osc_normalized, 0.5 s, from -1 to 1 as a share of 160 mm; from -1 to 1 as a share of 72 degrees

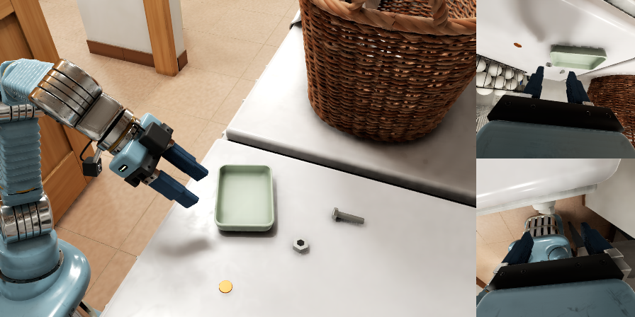R 425 -203 864, 0 0 -100, 0 -100 0, 94. L 556 204 1010, 72 13 -68, -18 98 0, 46. Camera 786 -151 1489, -28 65 -71, 92 38 -1

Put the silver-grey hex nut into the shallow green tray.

[0.000, 0.000, 0.000, 0.000, 0.000, 0.000, -1.00, 0.690, 0.009, -0.063, 0.004, -0.018, 0.095, 0.03]
